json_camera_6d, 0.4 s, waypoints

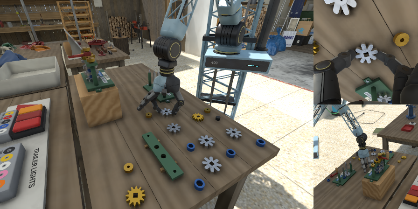R 47 24 754, 2 85 52, -98 -9 20, 49, tips 0 -37 176, 30 124 157, 0 36 178, -30 124 157. Base. Camera 436, -2 -85 -52
{"arm": {"position": [0.047, 0.024, 0.754], "rotation": [-0.215, 0.512, -0.831, -0.976, -0.091, 0.196], "gripper": 0.049, "thumb": [0.000, -0.037, 0.176], "index": [0.030, 0.124, 0.157], "middle": [0.000, 0.036, 0.178], "ring": [-0.030, 0.124, 0.157]}, "base": [0.000, 0.000, 0.000]}

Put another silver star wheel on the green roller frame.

{"arm": {"position": [0.046, 0.017, 0.750], "rotation": [-0.211, 0.513, -0.832, -0.977, -0.091, 0.192], "gripper": 0.028, "thumb": [0.000, -0.022, 0.172], "index": [0.030, 0.113, 0.166], "middle": [0.000, 0.013, 0.172], "ring": [-0.030, 0.113, 0.166]}, "base": [0.000, 0.000, 0.001]}
